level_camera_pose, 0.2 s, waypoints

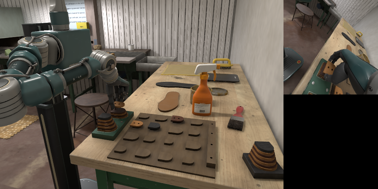R -118 338 814, 1 100 0, 31 0 95, 43, tips 15 17 124, 23 76 125, 6 75 125, -10 43 56, -22 42 51. Camera 1314, -1 35 94, 100 3 0
R471584453501600500531500595043t500500500i500500500m500500500r500500500l500500500

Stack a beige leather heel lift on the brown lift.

R470588453501600499530501595028t501512498i499493499m500495499l501499501
